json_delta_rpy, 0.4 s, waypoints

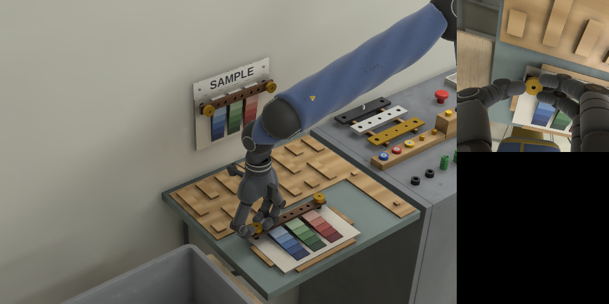R 655 66 37, 0 1 -100, 9 -100 -1, 17, tips 0 -22 158, 15 18 159, -15 17 160. Base. Camera -318 1038 1225, 61 -55 -57, -67 -74 0

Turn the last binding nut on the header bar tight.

{"arm": {"position": {"x": 0.8, "y": -0.4, "z": -0.8}, "rotation": {"roll": -0.4, "pitch": -0.1, "yaw": -45.7}, "grip": 0.02, "thumb": {"thumb_x": 0.0, "thumb_y": 4.7, "thumb_z": -2.0}, "index": {"index_x": 0.0, "index_y": -3.0, "index_z": -1.3}, "middle": {"middle_x": 0.0, "middle_y": -4.2, "middle_z": -1.9}}, "base": {"forward": -0.1, "left": 0.0, "turn_left": 0.0}}
